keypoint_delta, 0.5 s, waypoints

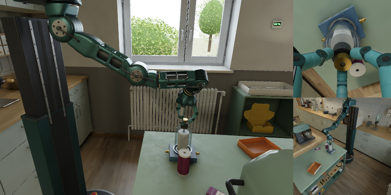R 192 424 799, 0 100 0, 46 0 -89, 32, tips 0 -25 152, 21 12 152, -21 12 152. Base. Camera 640, 0 35 94, 100 0 0

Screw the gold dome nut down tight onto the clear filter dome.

R501500500500499494495499504t500504500i497499500m503498500 B500500500
